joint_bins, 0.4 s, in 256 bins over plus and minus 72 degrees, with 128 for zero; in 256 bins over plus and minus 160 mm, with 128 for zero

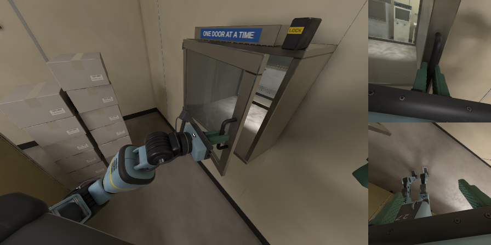R joints 142 56 -76 123 -49 112 -102, 294 -245 1253, 0 0 -100, 0 -100 0, 110. L joints 53 22 -40 127 -142 46 11, 473 -30 1123, 55 -83 -9, -83 -55 0, 12. Torso joints 467. Camera 158 21 1400, 77 19 -60, 24 -97 0

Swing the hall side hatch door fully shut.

128 128 128 128 128 128 128 255 134 103 122 106 103 131 133 19 128
